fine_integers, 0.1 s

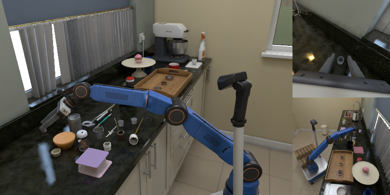R 595 1000 39, 5 81 -58, 100 -7 -1, 53. Camera -577 849 666, 86 -30 -42, -34 -94 -2
59480,100029,3851,-17163,-16008,-8719,5258

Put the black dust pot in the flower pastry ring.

59473,100056,3845,-17159,-16009,-8718,5258
